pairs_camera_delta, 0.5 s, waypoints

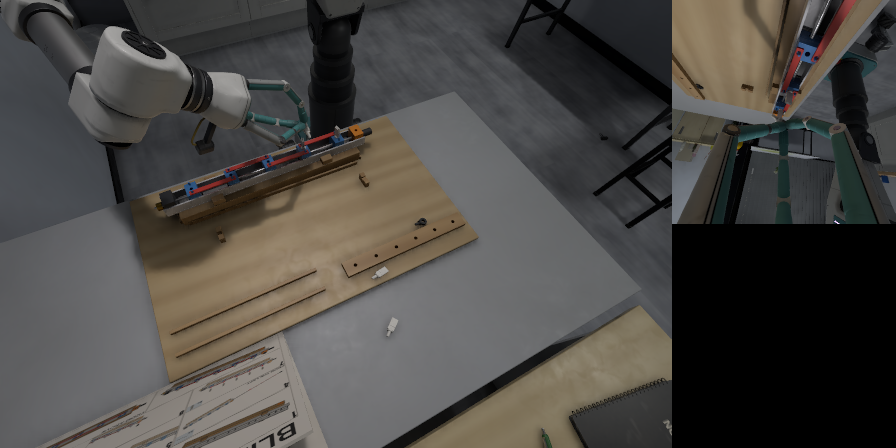R -69 -191 635, 60 -3 80, -32 -92 21, 1, tips 0 -3 198, 8 4 198, -8 4 199. Base. Camera 607, 3 -49 -87

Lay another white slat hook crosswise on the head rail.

position x=-49 y=+22 z=-7 rotation rx=+34.1 ry=+10.1 rz=+28.0 grip=-1 thumb thumb_x=+0 thumb_y=+1 thumb_z=+0 index index_x=-3 index_y=-1 index_z=-1 middle middle_x=+4 middle_y=-2 middle_z=-1 | base forward=+0 left=+0 turn_left=+0.0
